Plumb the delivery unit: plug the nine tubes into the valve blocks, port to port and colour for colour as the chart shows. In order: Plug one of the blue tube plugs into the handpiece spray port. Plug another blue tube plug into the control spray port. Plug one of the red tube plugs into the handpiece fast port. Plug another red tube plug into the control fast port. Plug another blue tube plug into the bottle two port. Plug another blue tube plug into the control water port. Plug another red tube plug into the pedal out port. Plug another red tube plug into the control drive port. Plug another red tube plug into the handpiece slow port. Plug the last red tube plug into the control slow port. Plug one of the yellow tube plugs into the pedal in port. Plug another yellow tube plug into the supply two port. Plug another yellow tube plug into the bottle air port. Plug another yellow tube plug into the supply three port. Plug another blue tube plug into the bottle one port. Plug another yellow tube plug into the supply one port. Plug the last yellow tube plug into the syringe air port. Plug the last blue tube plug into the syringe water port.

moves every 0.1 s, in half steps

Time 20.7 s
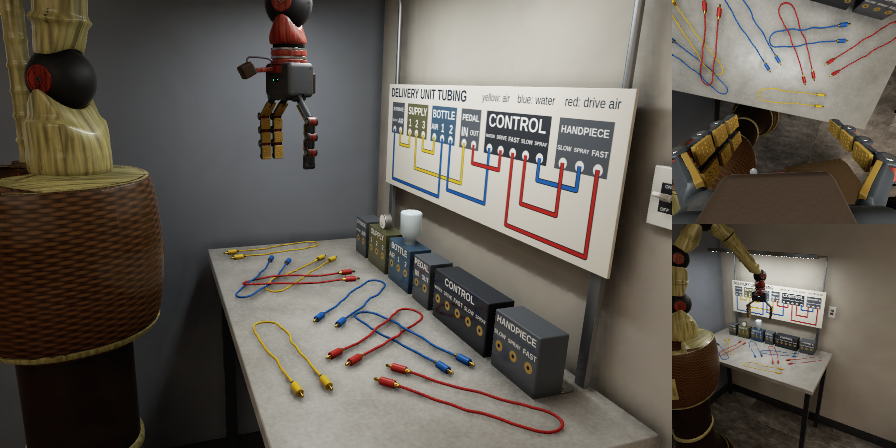C515 R476537497499600500555500416132e399399516

R496496501
B502495495
B505484483
B510469467
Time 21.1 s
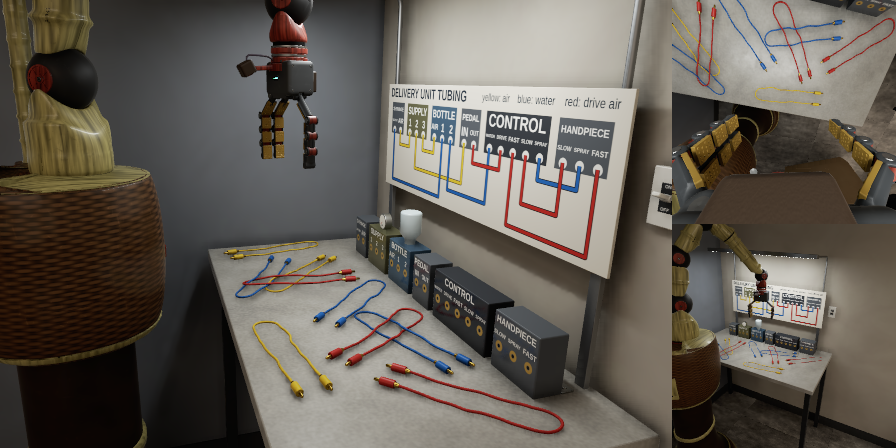C515 R477536492500600499552499414132e401399513

B514457453
B515450446
B515449445
B514454450
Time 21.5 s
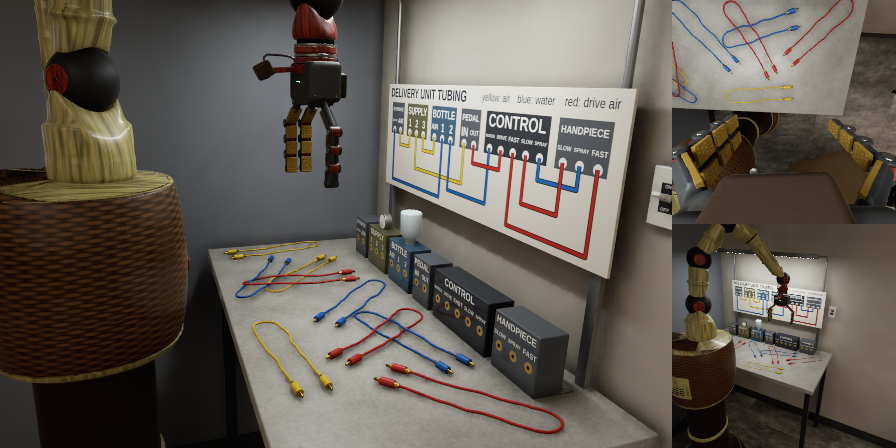C515 R489538456499600500538501407131e415399492

B512464462
B507479478
R493492512
hold
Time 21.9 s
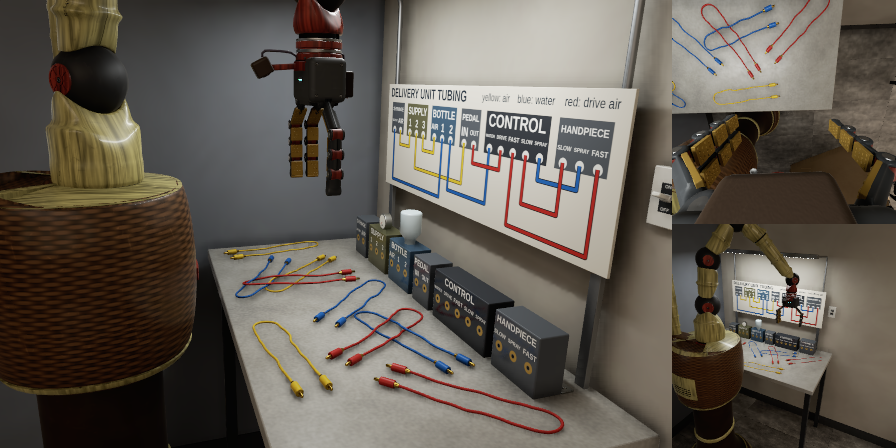C515 R490537445499600500533501406132e419399483

hold
hold
hold
hold
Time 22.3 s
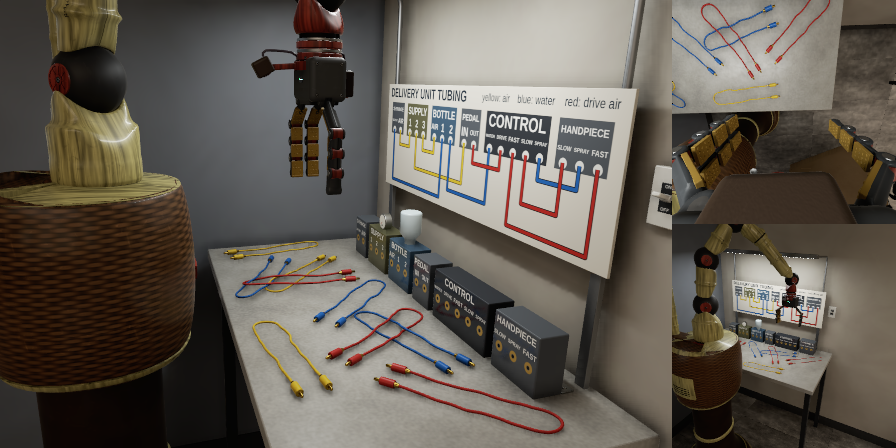C515 R491537445499600500533500406132e421399481

hold
hold
hold
hold
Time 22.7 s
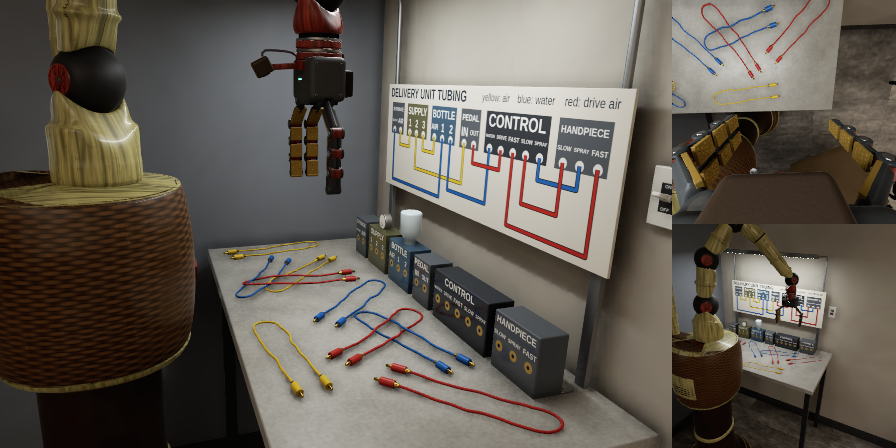C515 R490537445499600500533500406132e420399482

R498498500
R498504500e506510498
R498516500e504520500
R496530502e504534500
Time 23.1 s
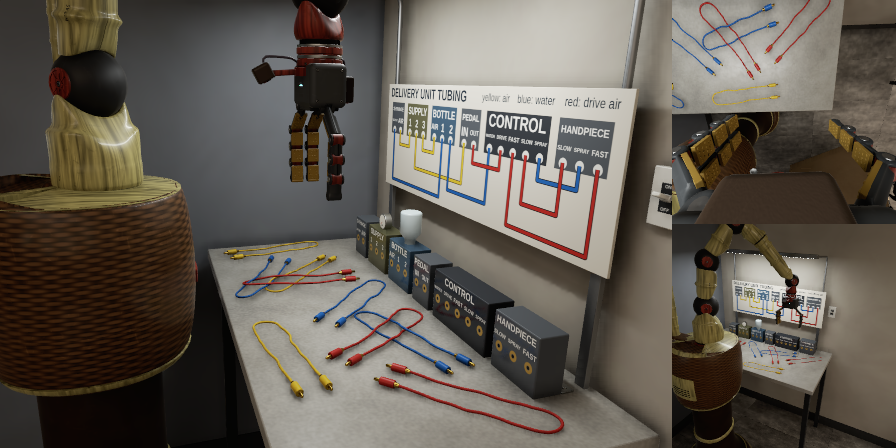C515 R491540445499600500533500406132e420401482

R496540502e506542498
R496550502e510548495
R496546502e508546497
R496540500e504544498
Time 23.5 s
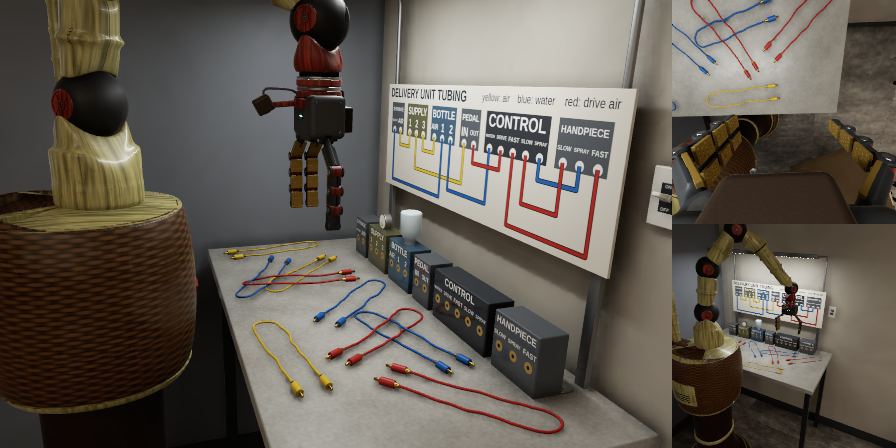C515 R491550445499600500533500406132e421410481

R498534500e502542500
R496538502e504544500
R496538502e504544500
R498538502e504544500
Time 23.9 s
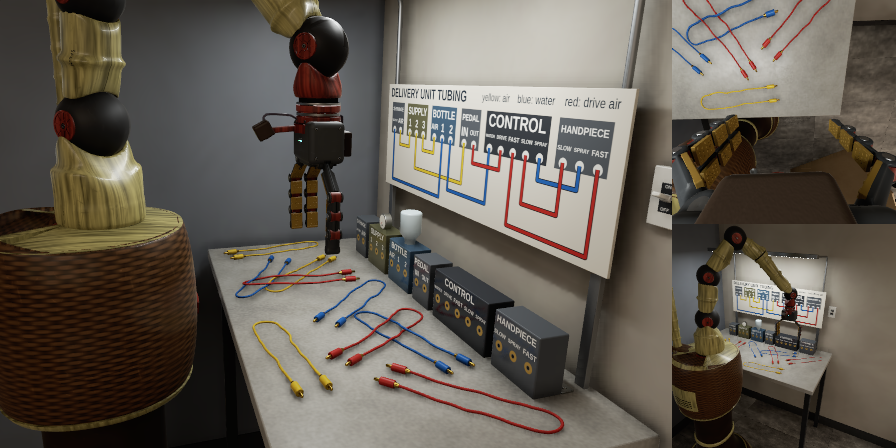C515 R491559445499600500533500406132e421419481

R498538500e504544498
R498540500e504544498
R496540502e504544498
R496538502e504544500
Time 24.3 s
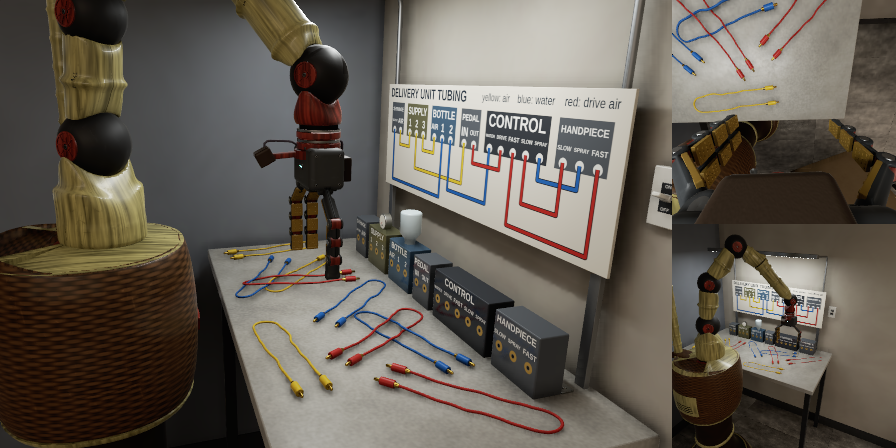C515 R491568445499600500533500406132e421428481

R496534502e502542500
R498524500e498538502
R498512500e498526502
hold
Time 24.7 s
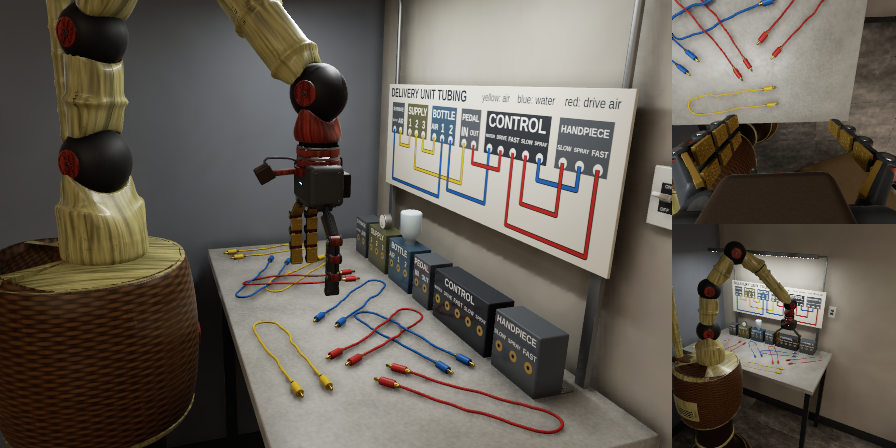C515 R491573445499600500533500406132e420436482

hold
hold
hold
R498496500500500500460
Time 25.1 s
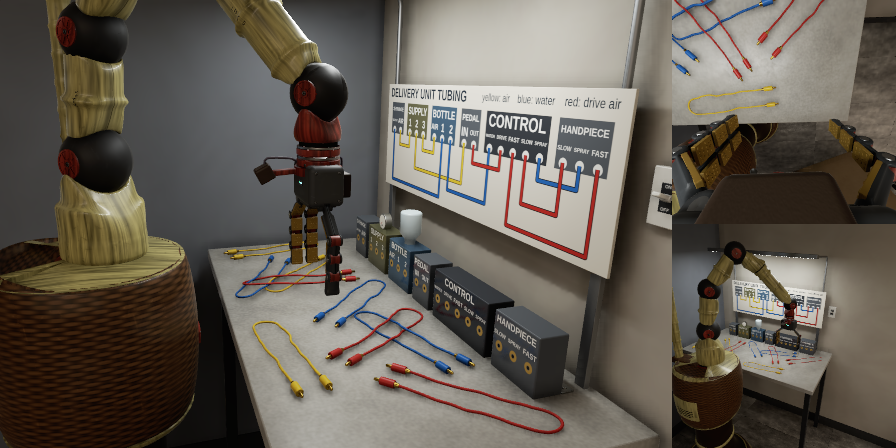C515 R491573445499600500533500406132e420436482

R505490488500502500460
R516484473500506500460
R527478454500512500500
R536474439500516500500
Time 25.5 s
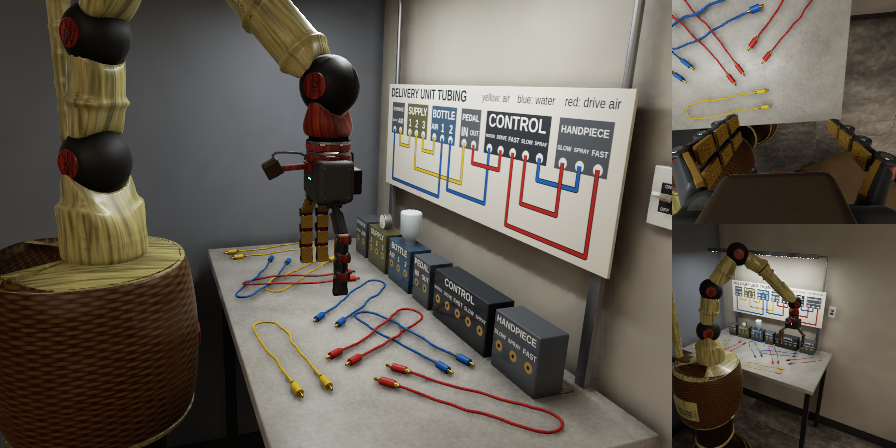C515 R495570438499600501527501404128e423437479

R541468429500522498460
R543466425498524498460
R541466427498524498460
R540468435498520498460
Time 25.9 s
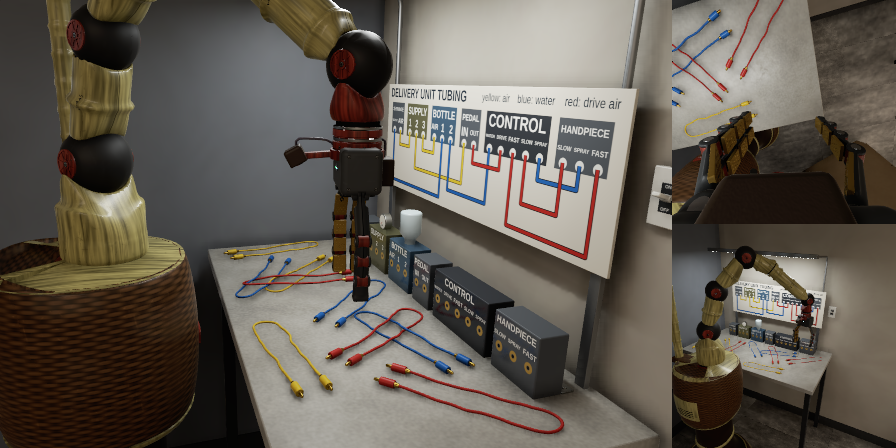C515 R505564422500600501510501401094e429440472

R530474448498514500460
R521478460498508500460
R509488479498504498460
R502494494498502498460
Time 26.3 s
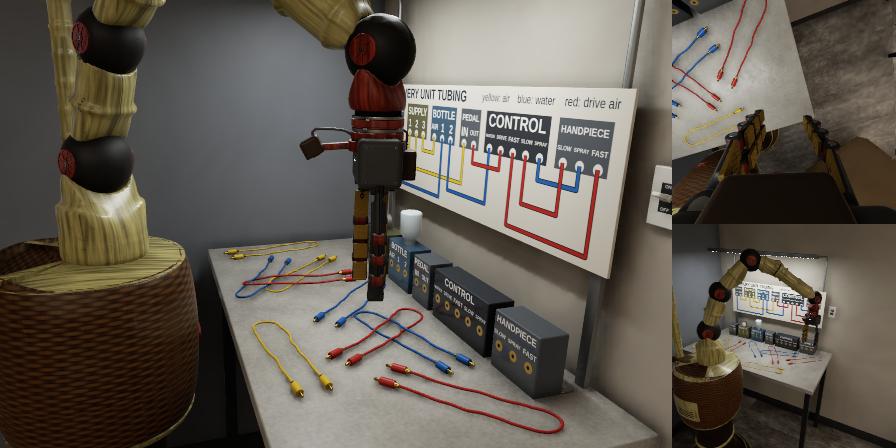C515 R510561415500600500505500400057e432443468

R496496502500500500462
hold
hold
hold
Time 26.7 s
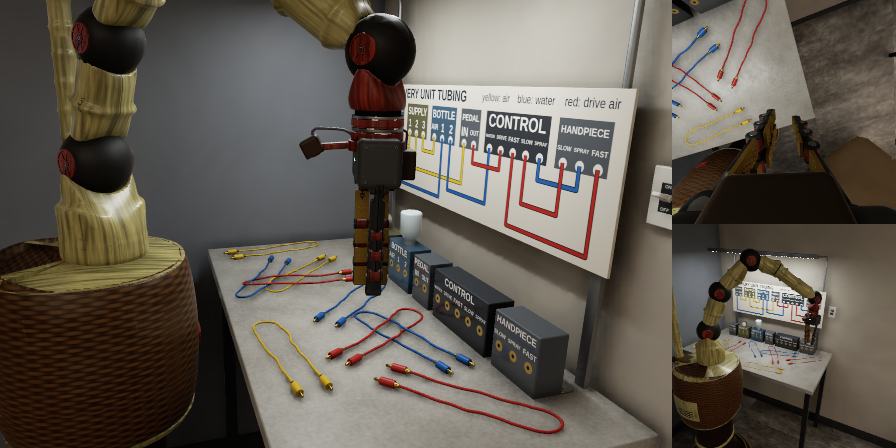C515 R510561415500600500505500400024e432443467

hold
R496494502
hold
R496494502
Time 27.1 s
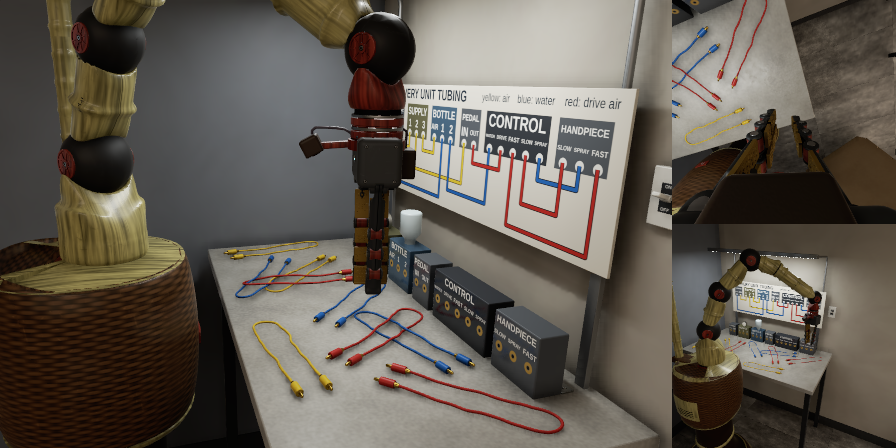C515 R509560415500600500505500400024e432443468

hold
R496496502
hold
R503500508
R513510521
R529522540498504498500
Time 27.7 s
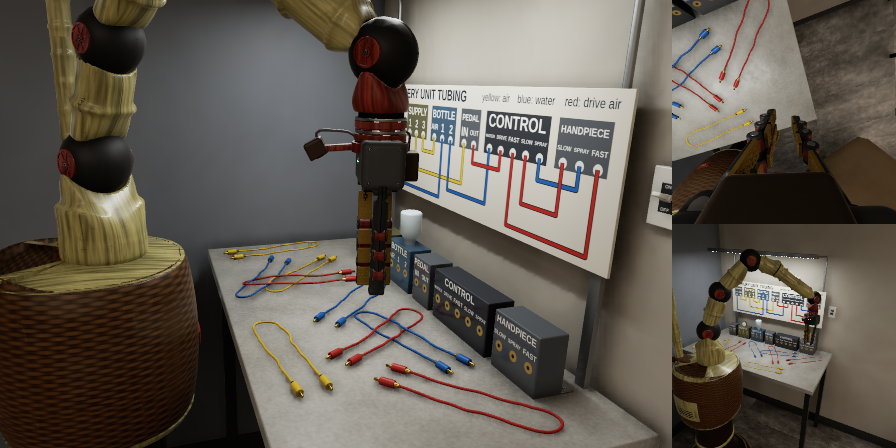C515 R511562418500600500504500400024e433443468

R542534557498510498500
R551540569500518500500
R557546574502526500500
R559546576502534498500
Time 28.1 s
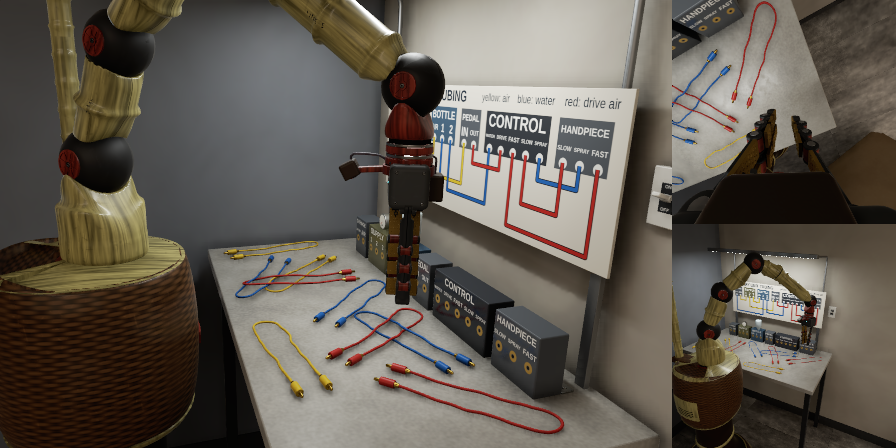C515 R523572432499600500489500401024e441447471

R557548576500538498500
R557548576500542498500
R558550578500544498500
R557550576502546498500
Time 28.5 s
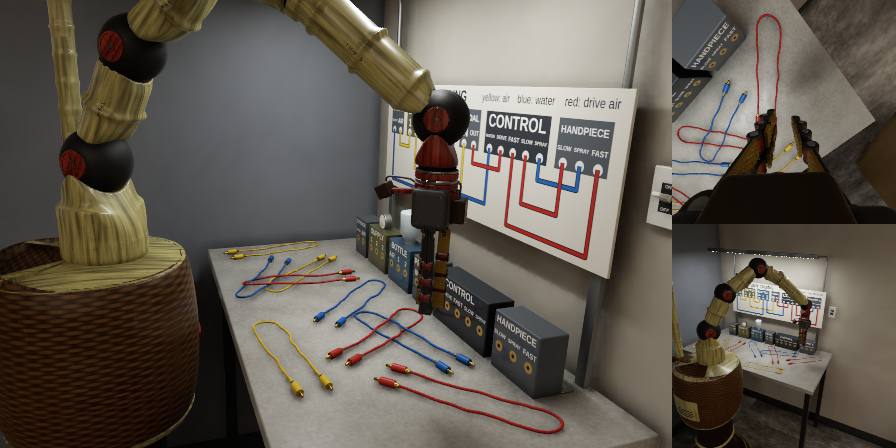C515 R536583448499600499459499409024e452453476

R557550576502546498500
R557550574500544498500
R557552574500542498500
R557552574502538496500
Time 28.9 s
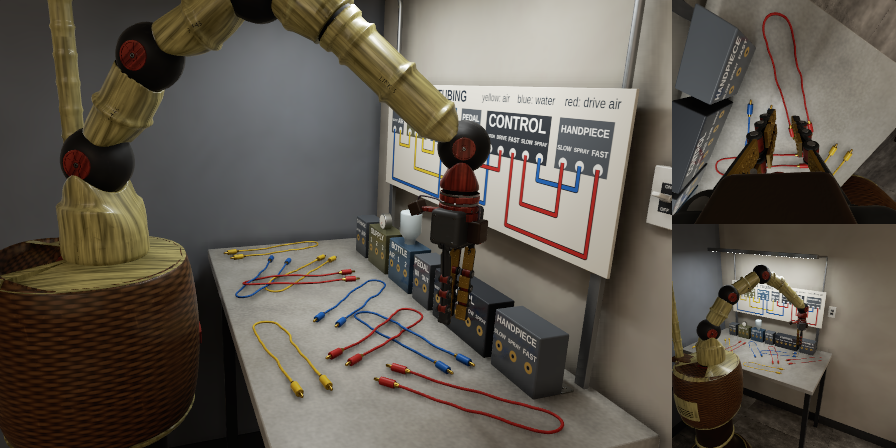C515 R549595464499600499432499426024e464463482

R555552572502534496500
R551546565500528498500
R540536551500518498500
R524522534502510498500
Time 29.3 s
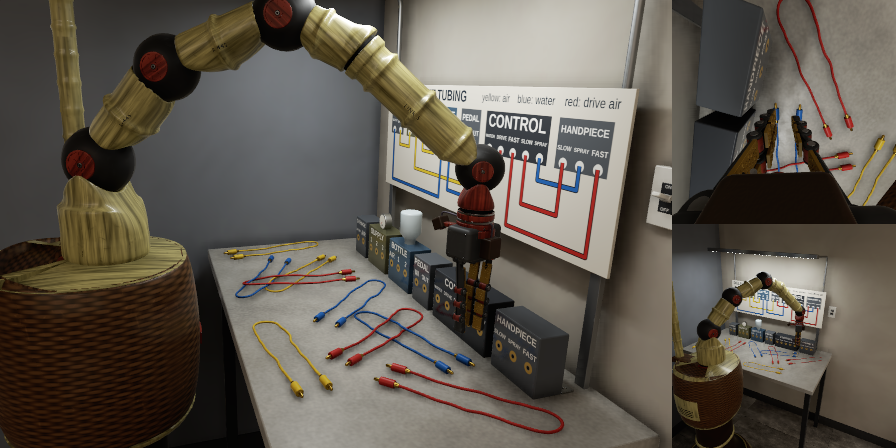C515 R559605477499600499421499439024e473473488

R509508515
hold
R496494500500500498500
hold
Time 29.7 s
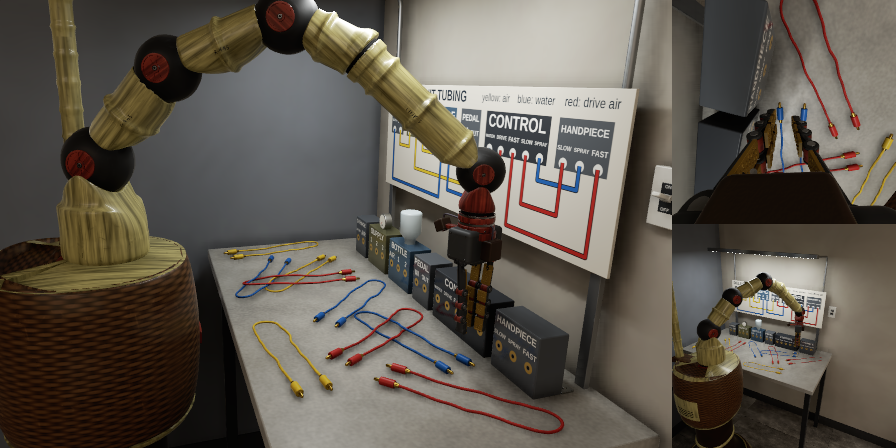C515 R560605478500600500420500440024e474474489

hold
R497514508
R495532516
R492550523500498500500
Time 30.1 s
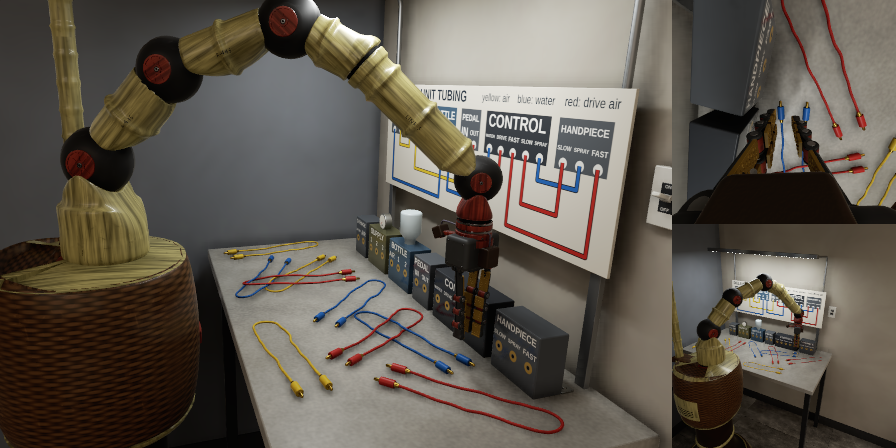C515 R559610480500600500420500440024e475476489

R494556524
R491556519
R495546510
R496532502
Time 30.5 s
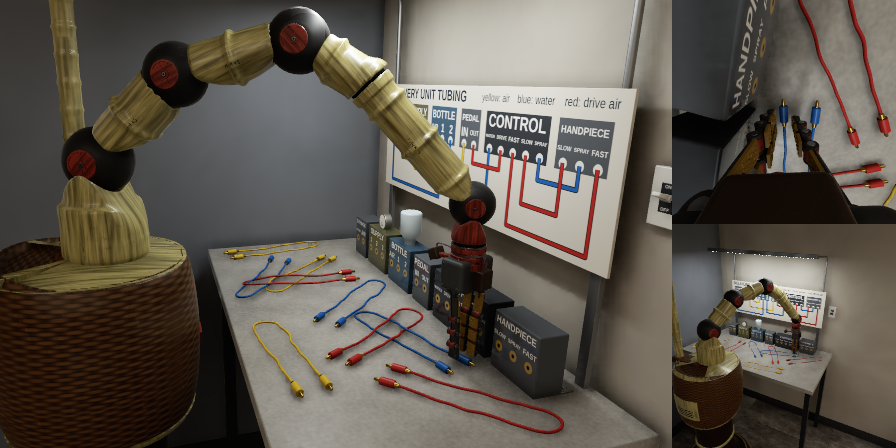C515 R558622483500600499421499439024e479482491

R496520500
R498508500
hold
R498496502
R498496502500500500476
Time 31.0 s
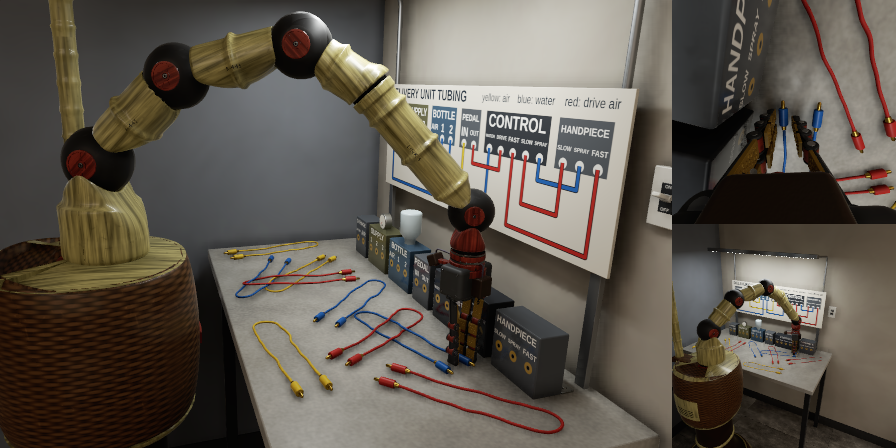C515 R558624483500600500421500439024e480484491

hold
hold
hold
hold
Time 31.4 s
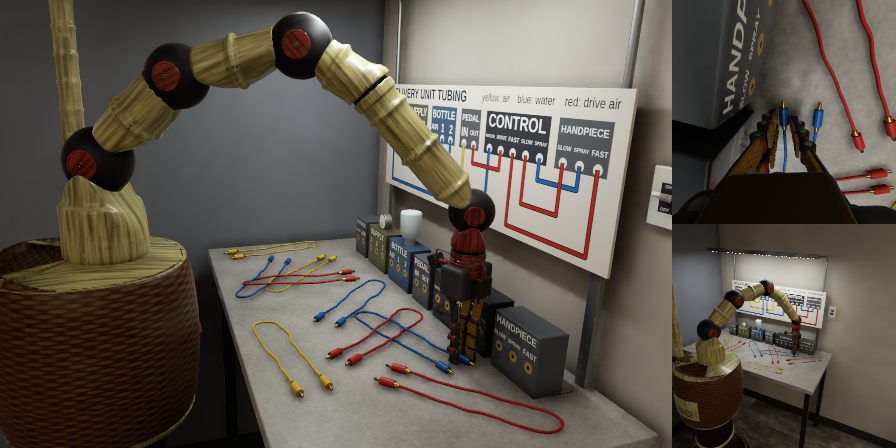C515 R559624483500600500421500439015e480484491

hold
hold
hold
hold
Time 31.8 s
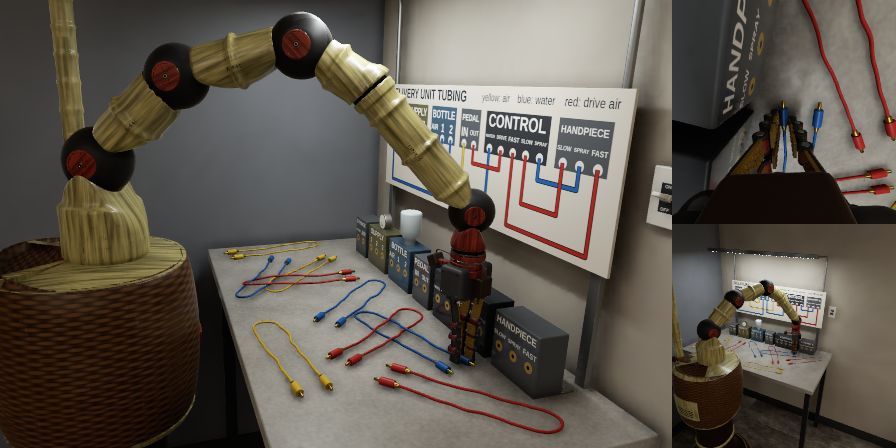C515 R559624483500600500421500439013e480484491

hold
hold
hold
R492476499
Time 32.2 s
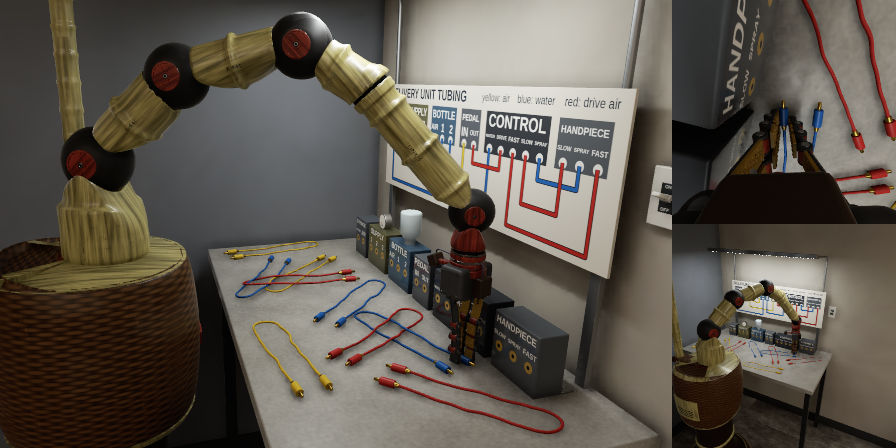C515 R559624483500600500421500439013e480484491

R484454497500496500500
R475428492500478498500
R469420486500456500500
R474426474500438502500
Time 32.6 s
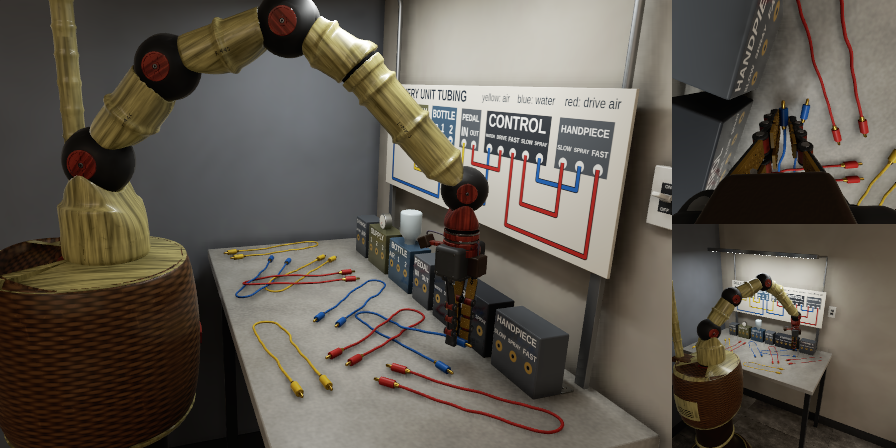C515 R554612481501600500431501427013e473474490

R483444459498426502500
R494464446498422502500
R500478440498420502500
R504490436500420500500
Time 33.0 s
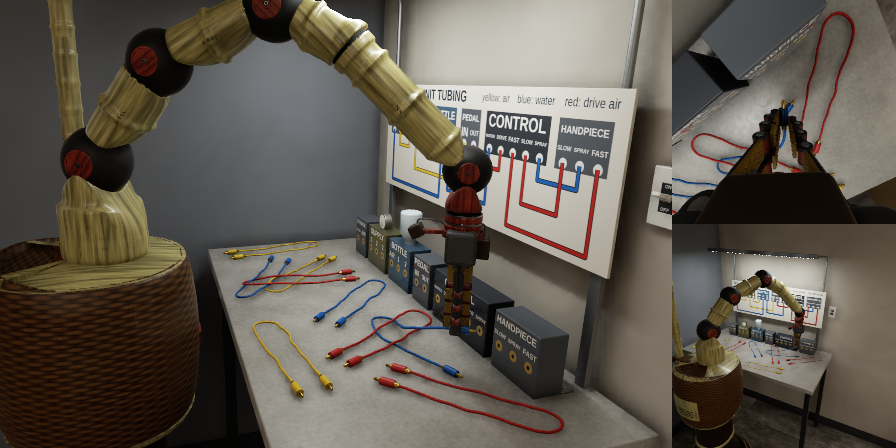C515 R553604470500600500481500402013e470470485

R510496437500424500500
R521514450498436500500
R532532470498450498500
R534540492498470498500
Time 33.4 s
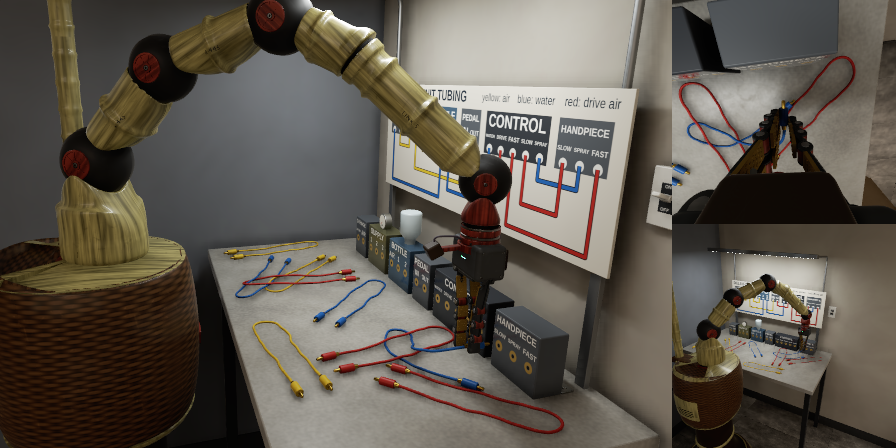C515 R557607460500600501528501404012e474476479

R528534506
R521522511
R515512509
R508504503
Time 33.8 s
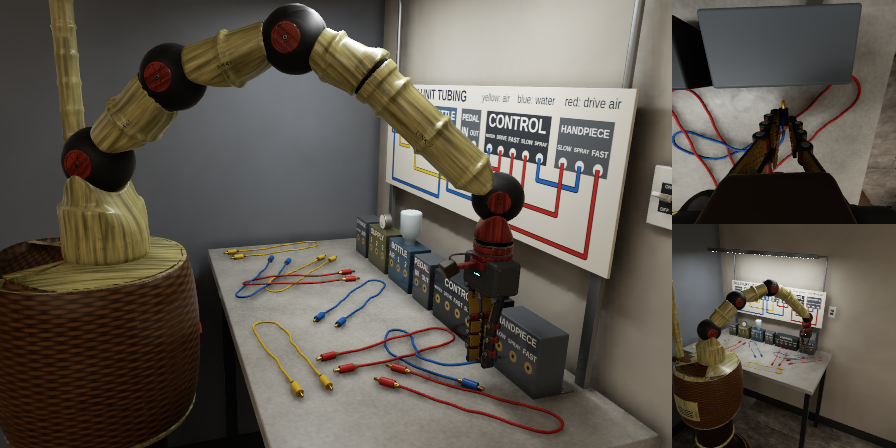C515 R563613461500600500532500405012e478483479

hold
hold
hold
hold
hold
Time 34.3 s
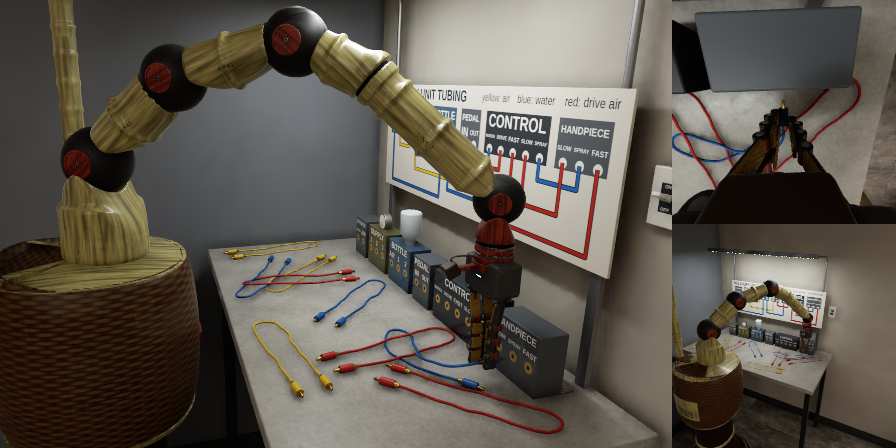C515 R564614461501600500532500405012e479483479

hold
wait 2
R513494507
R527494512
R529494514500498500500
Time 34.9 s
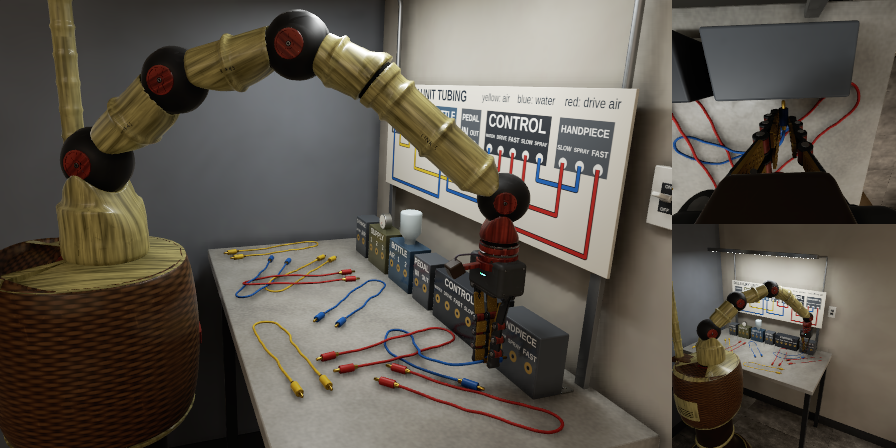C515 R567614462500600500532500405012e480486480

R521492511
R515492507
R515494507
R521494509
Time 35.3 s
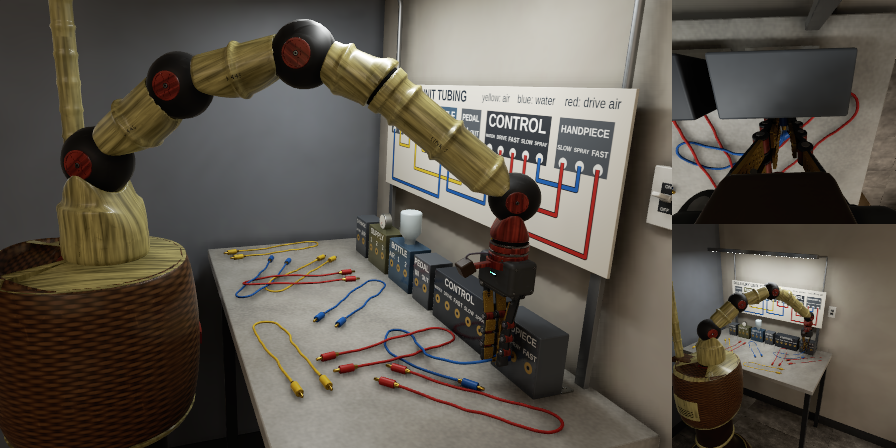C515 R570614463500600500533500406012e482489481

R525494510
hold
hold
R502494504
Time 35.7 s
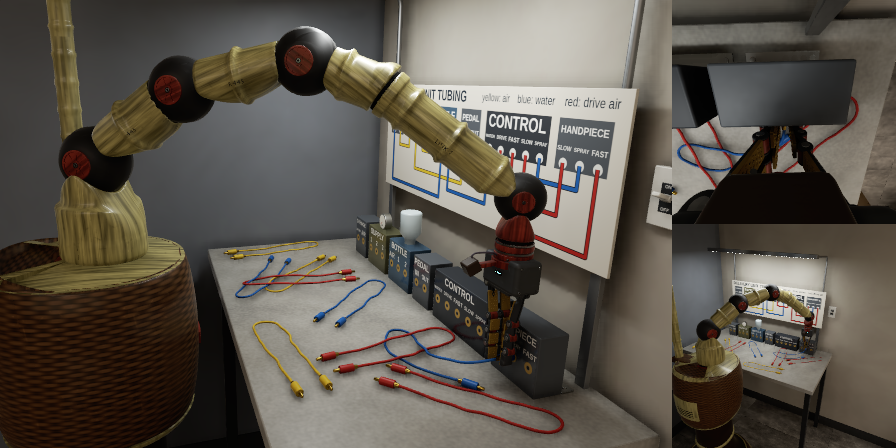C515 R572614464499600500533500406012e484491481

R494496500
R492496501
hold
hold
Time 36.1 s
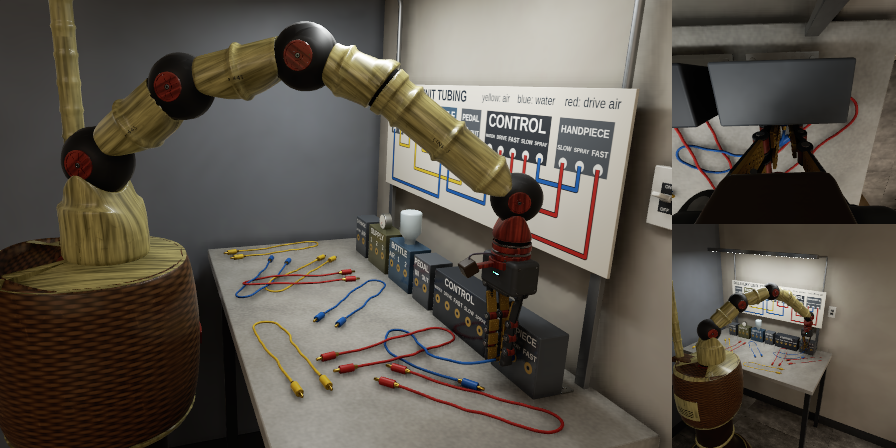C515 R572614464501600500533499406012e482489481

hold
hold
hold
R494494500502500500511
hold
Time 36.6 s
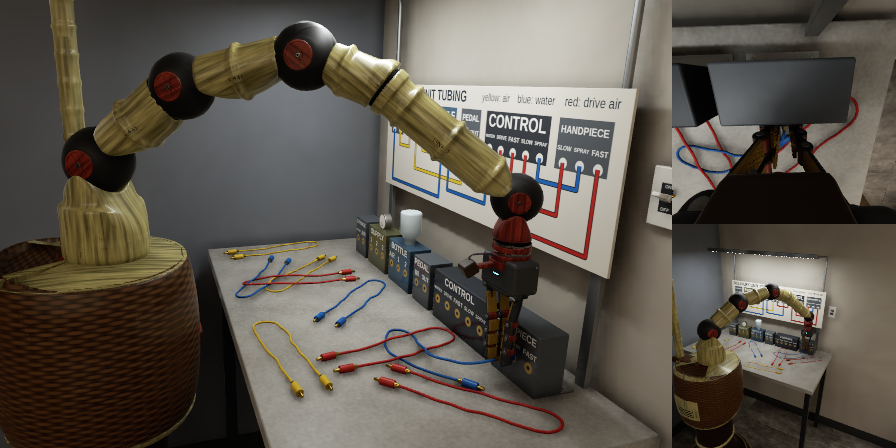C515 R572614464501600500533500405012e482489481

hold
hold
hold
hold
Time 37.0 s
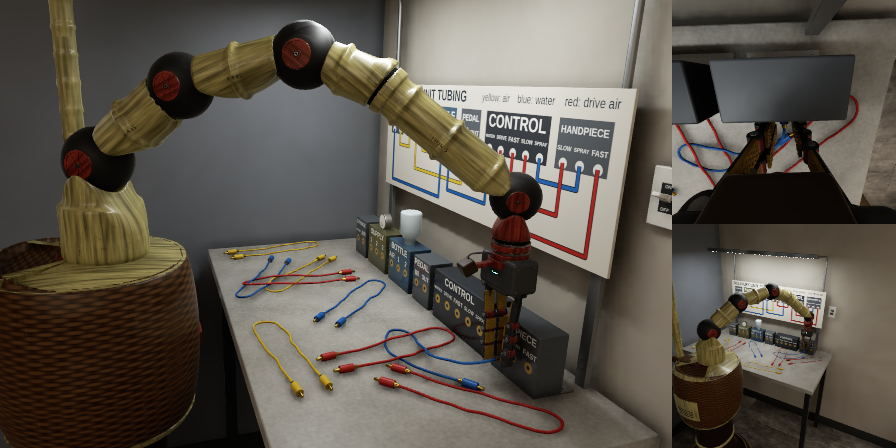C515 R571613464501600501533500405024e482488481

hold
R498498502
R496486500
R492470501
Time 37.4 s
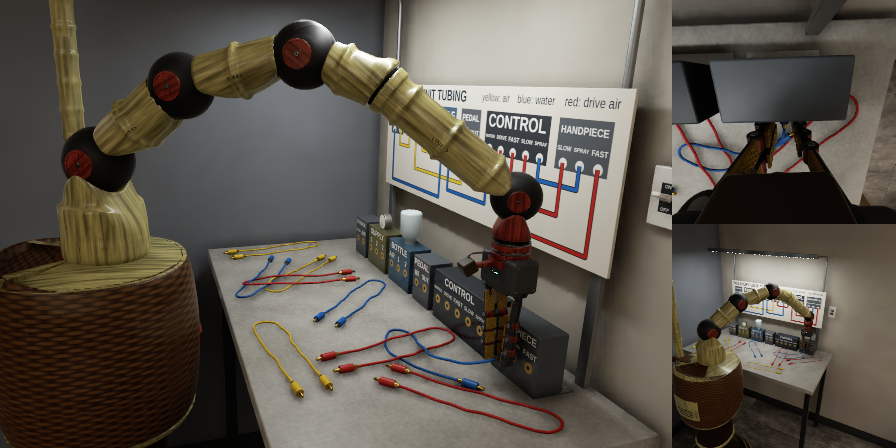C515 R571612463501600501533500406024e482488481

R484454497498504500500
R470446494498510500500
R467452490500526500500
R473472490502548500500
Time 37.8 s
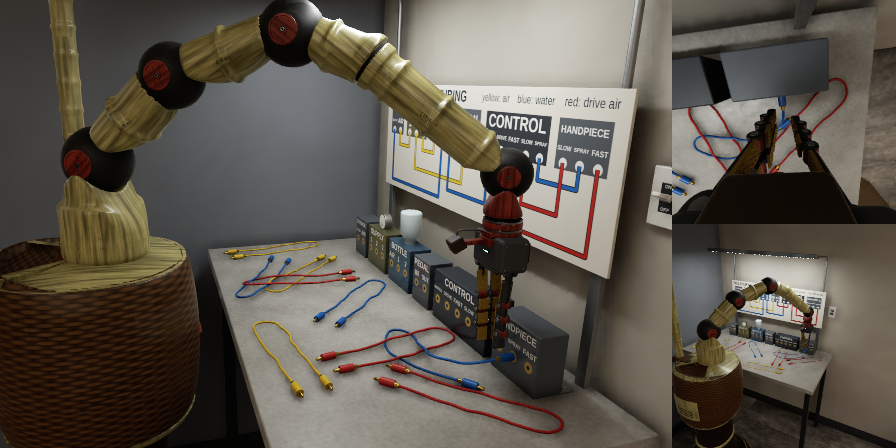C515 R566603462501600500519500402024e477479481

R479492491500564502500
R485498491500570502500
R485498491500568500500
R483500491500566500500
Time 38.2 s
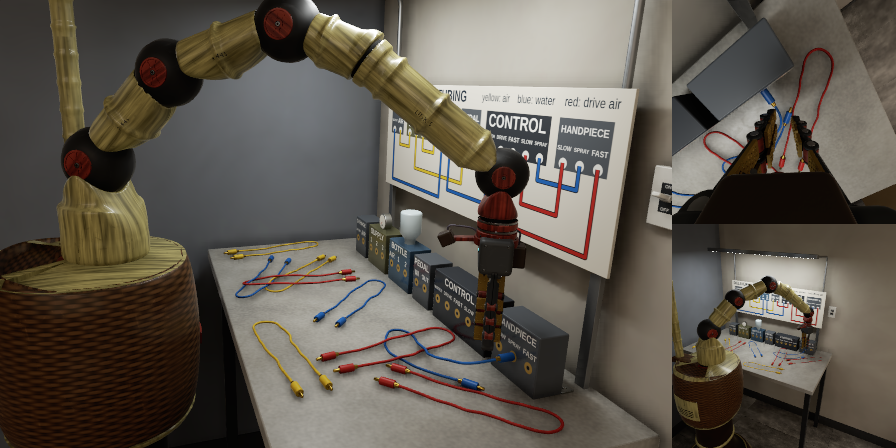C515 R563604460501600500470500405024e475478480

R483504491500558502500
R485506489500544500500
R489506491500526500500
R492500497500512500500
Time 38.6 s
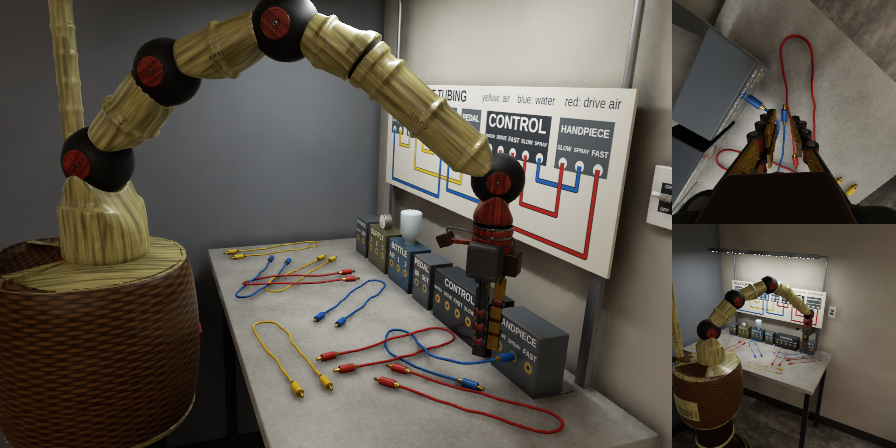C515 R561605457500600500444500417024e475478478

R496496500
hold
hold
R480510501
R464526502500502500500
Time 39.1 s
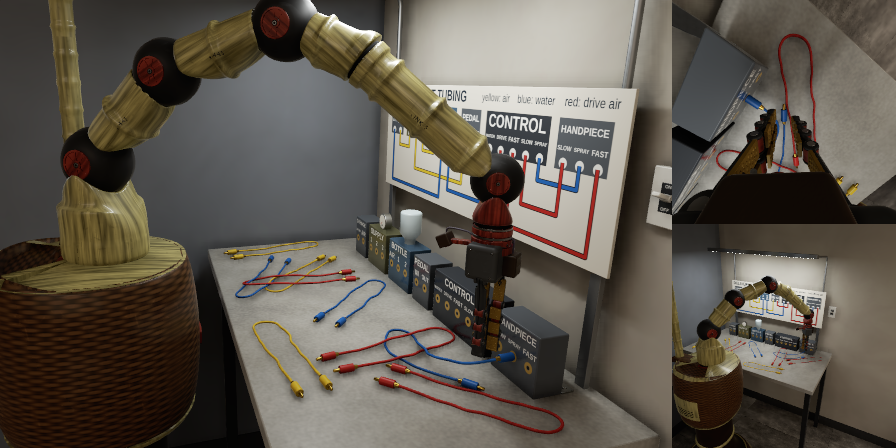C515 R560606457500600500444500417024e474477478

R458536503500504500500
R468534502500506498500
R478536502
R492530503
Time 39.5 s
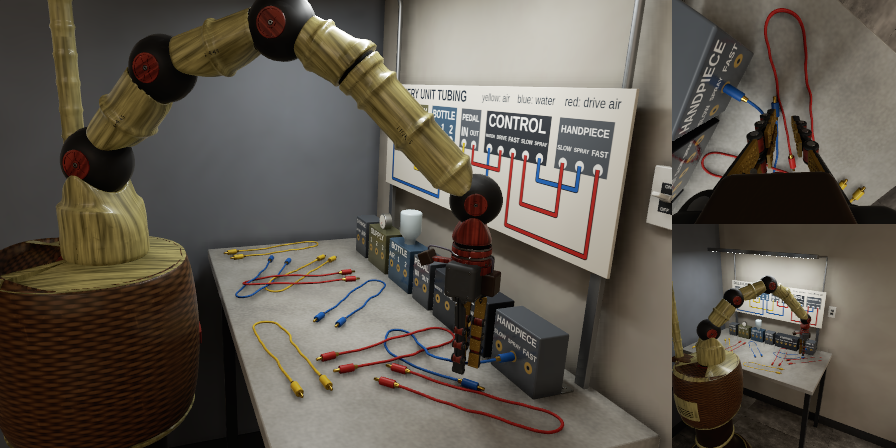C515 R553614458500600500441500419024e474478478

R501524508
R507520516
R509516517
R509512517
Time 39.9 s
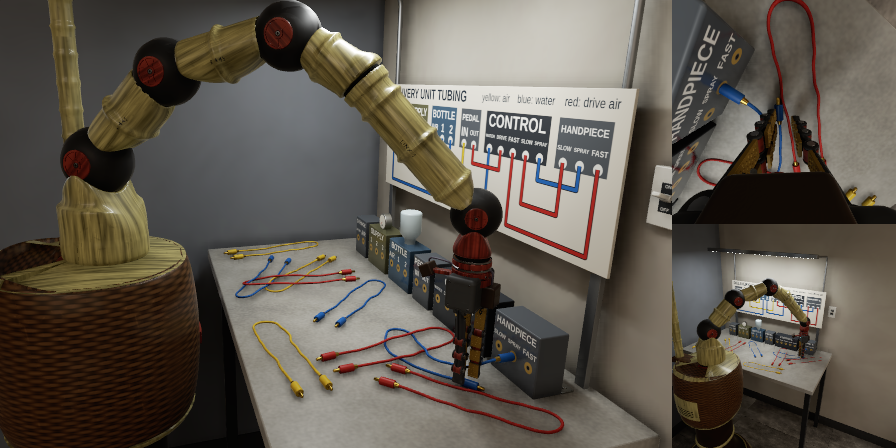C515 R555620460500600500441500419024e476482478

R505514510
R500516504
R496510500
hold
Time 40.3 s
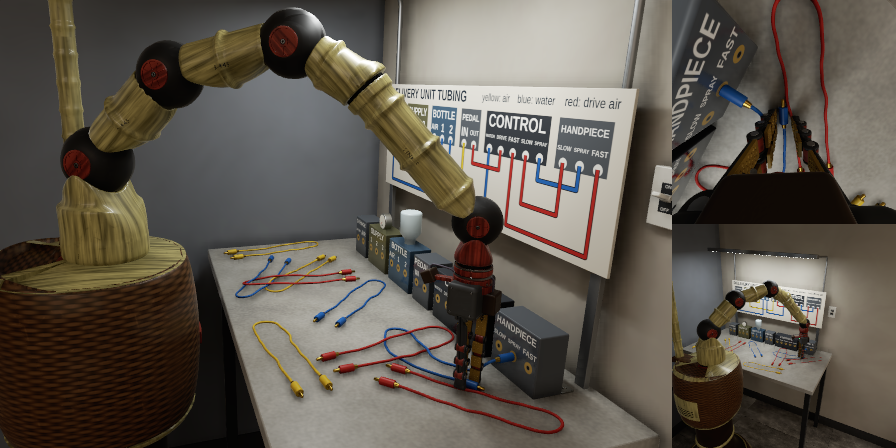C515 R555623461500600500441500419023e478484479

R496498502
R498498502500500500476
hold
hold
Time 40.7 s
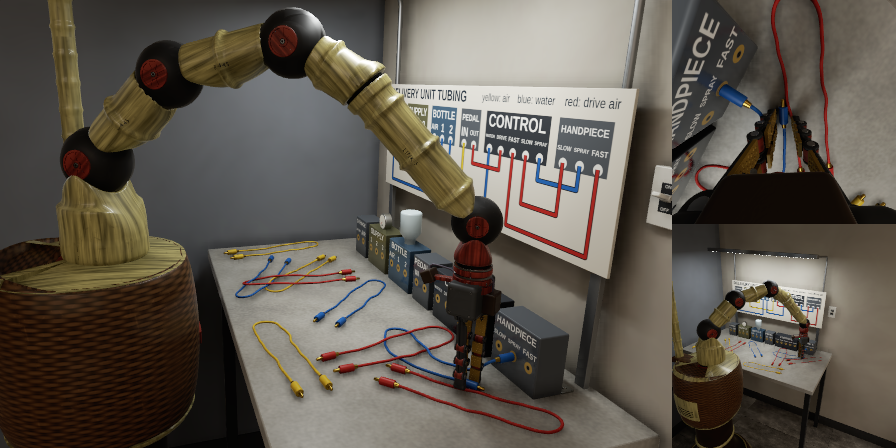C515 R555623461500600500441500419023e478484479

hold
hold
hold
hold
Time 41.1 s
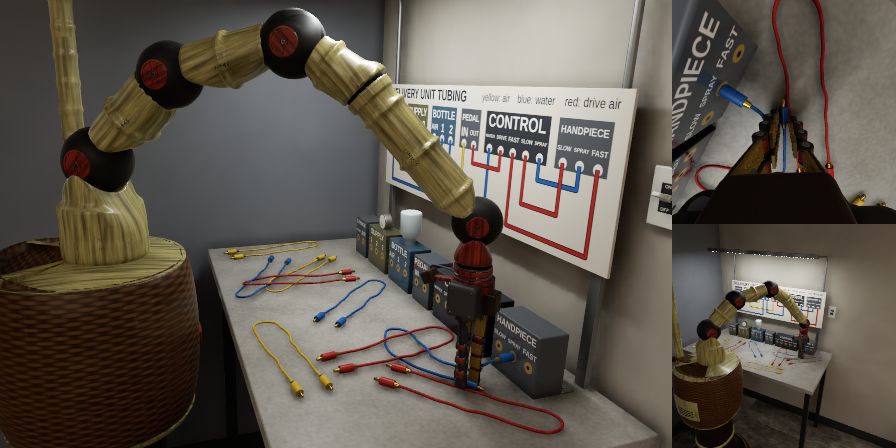C515 R555623461500600500441500419013e478484479

hold
hold
hold
R483486511
